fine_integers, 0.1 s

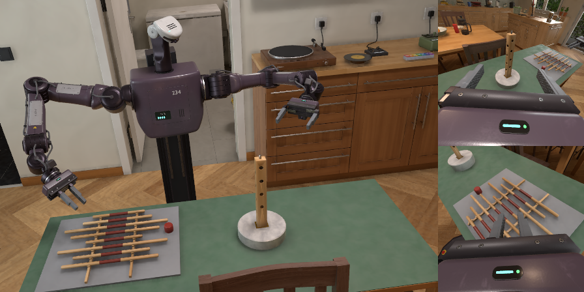R 476 -374 920, 56 60 -58, 71 -71 -5, 26. L 430 427 1080, 70 -68 -23, -69 -72 0, 110. Base. Camera 1688 -64 1732, -87 14 -48, 20 98 -7
47561,-37354,92004,-23101,-9204,-11631,2583,42980,42721,108040,19978,-8029,15806,11000,0,0,0

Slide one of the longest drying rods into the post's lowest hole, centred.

51015,-36614,90367,-21950,-10171,-11134,2583,43000,42676,108044,19972,-8029,15808,11000,-2,0,0
